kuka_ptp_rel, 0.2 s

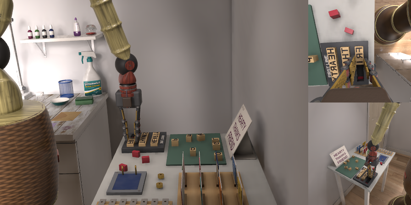R joints -6 18 41 103 1 18 119, 481 51 43, 0 0 -100, -92 39 0, 26. Torso joints 238. Base. Camera 178 -1300 550, 27 92 -27, 95 -30 -6

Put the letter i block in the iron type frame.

GRIP(29.7)
